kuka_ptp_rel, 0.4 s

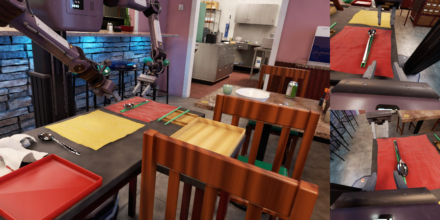R joints 67 39 -125 117 -6 -12 -130, 262 47 56, -1 72 -69, 100 1 0, 48. L joints 66 81 -130 102 -12 39 -163, 253 255 31, 1 -82 -57, -100 -1 0, 48. Torso joints 809. Base. Camera 987 -743 379, -47 82 -33, 85 52 8

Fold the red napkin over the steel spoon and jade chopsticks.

R: PTP_REL {A1 -6.60, A2 1.51, A3 -2.09, A4 -6.46, A5 9.96, A6 9.60, A7 -7.96}
L: PTP_REL {A1 -1.08, A2 -1.31, A3 0.02, A4 -1.07, A5 1.56, A6 0.06, A7 0.62}
